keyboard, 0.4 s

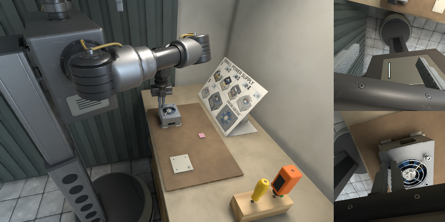R -26 605 829, 0 100 0, 98 0 21, 8. L -177 110 785, 0 100 0, 20 0 -98, 110. Base. Camera 703, 0 62 79, 100 -1 0

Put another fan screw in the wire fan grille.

R> a1 f3 x2
